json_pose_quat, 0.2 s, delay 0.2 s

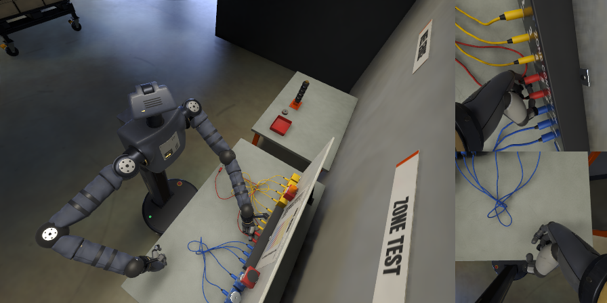R 356 -373 141, -38 67 -64, 68 -27 -68, 13, tips 17 27 106, 17 67 108, 6 43 74, -10 40 66, -21 39 60. L 710 -54 52, 48 -69 -54, 2 -61 80, 3, tips 18 -34 106, 22 -59 109, 6 -45 64, -10 -43 57, -22 -41 51. Base. Camera 623 -424 1311, -23 53 -82, 84 54 11
{"right": {"position": [0.356, -0.373, 0.141], "rotation": [0.423, -0.795, -0.434, 0.009], "gripper": 0.013, "thumb": [0.017, 0.027, 0.106], "index": [0.017, 0.067, 0.108], "middle": [0.006, 0.043, 0.074], "ring": [-0.010, 0.040, 0.066], "little": [-0.021, 0.039, 0.060]}, "left": {"position": [0.710, -0.054, 0.052], "rotation": [0.428, 0.869, 0.117, 0.220], "gripper": 0.003, "thumb": [0.018, -0.034, 0.106], "index": [0.022, -0.059, 0.109], "middle": [0.006, -0.045, 0.064], "ring": [-0.010, -0.043, 0.057], "little": [-0.022, -0.041, 0.051]}, "base": [0.000, 0.000, 0.000]}

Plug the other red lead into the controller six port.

{"right": {"position": [0.355, -0.373, 0.142], "gripper": 0.014}, "left": {"position": [0.710, -0.054, 0.053], "rotation": [0.426, 0.870, 0.114, 0.221], "gripper": 0.016, "thumb": [0.017, -0.026, 0.107], "index": [0.016, -0.069, 0.107], "middle": [0.006, -0.043, 0.074], "ring": [-0.010, -0.040, 0.067], "little": [-0.021, -0.039, 0.059]}}
